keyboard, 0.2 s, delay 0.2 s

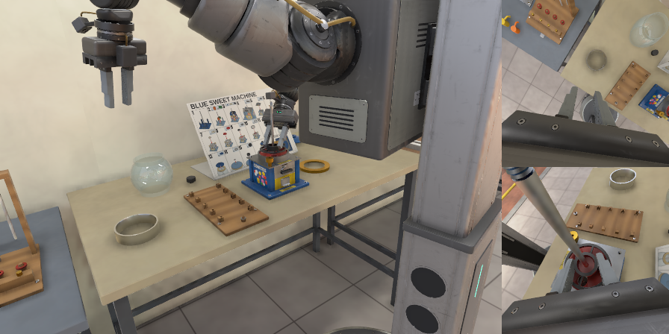R 50 348 1054, -33 70 -63, -89 0 46, 41. L -282 114 696, -20 98 8, 59 5 80, 30. Base. Camera 497, -2 37 93, 100 7 0

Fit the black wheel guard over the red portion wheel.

R> f1 w1 x10
